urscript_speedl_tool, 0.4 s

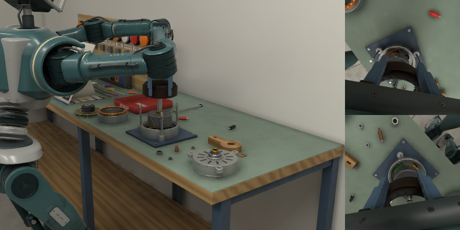R -43 380 1512, 0 100 -4, -100 0 -3, 57. L -44 379 1646, 1 100 4, 100 -1 -1, 56. Base. Camera 1412, 0 29 96, 100 0 0

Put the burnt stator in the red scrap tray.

speedl(in_tool([0.001, 0.001, -0.069, 0.00, 0.00, 0.00]), a=5) # right
rq_move(126) # right
speedl(in_tool([0.001, 0.000, -0.068, 0.00, 0.00, 0.00]), a=5) # left
rq_move(126) # left
set_base([0.000, 0.000, 0.000])
